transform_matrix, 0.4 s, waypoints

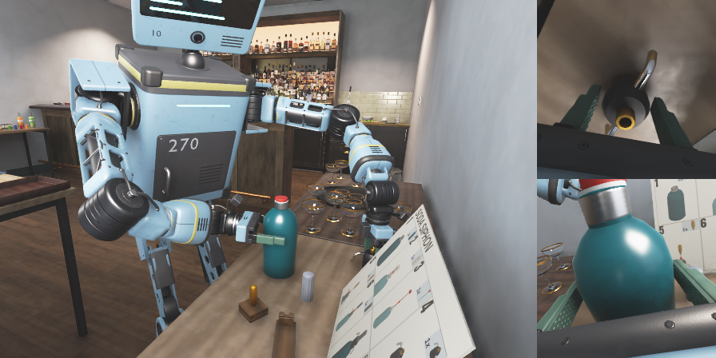R 382 98 125, 75 65 -7, 66 -75 0, 110. L 544 320 29, -1 0 -100, 78 -62 -1, 65. Base. Camera 917 -438 480, -72 64 -26, 66 75 2
right matrix: 0.053 0.656 0.753 0.382 0.041 -0.755 0.655 0.098 0.998 -0.004 -0.067 0.125; gripper: 0.110
left matrix: 0.624 0.781 -0.013 0.544 0.781 -0.624 -0.001 0.320 -0.009 -0.009 -1.000 0.029; gripper: 0.065
base: 0.000 0.000 0.000

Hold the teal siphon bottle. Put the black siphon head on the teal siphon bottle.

right matrix: 0.054 0.657 0.752 0.382 0.042 -0.754 0.655 0.098 0.998 -0.004 -0.068 0.125; gripper: 0.070
left matrix: 0.625 0.781 -0.012 0.544 0.781 -0.625 -0.001 0.320 -0.009 -0.009 -1.000 0.029; gripper: 0.025
